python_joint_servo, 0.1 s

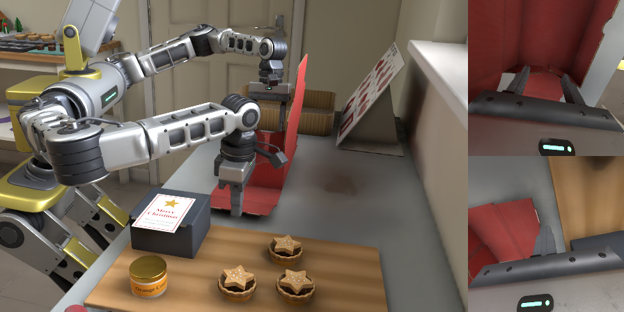R joints 103 55 -95 94 -81 94 -131, 464 -287 33, 0 2 -100, -18 -98 -2, 0. L joints 112 23 -105 71 118 -84 -55, 522 88 85, -1 -17 -99, -98 18 -2, 63. Torso joints 222. Base. Camera 508 -1034 480, -6 91 -40, 100 8 2
right.servo_j([1.795, 0.966, -1.665, 1.647, -1.418, 1.644, -2.279])
right.gripper.move(0.000)
left.servo_j([1.955, 0.394, -1.831, 1.243, 2.068, -1.474, -0.951])
left.gripper.move(0.063)
torso.move(0.222)
base.move(0.000, 0.000, 0.000)

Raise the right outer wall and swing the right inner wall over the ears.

right.servo_j([1.814, 0.955, -1.615, 1.620, -1.347, 1.646, -2.280])
left.servo_j([1.931, 0.386, -1.841, 1.229, 2.063, -1.465, -0.962])
left.gripper.move(0.064)
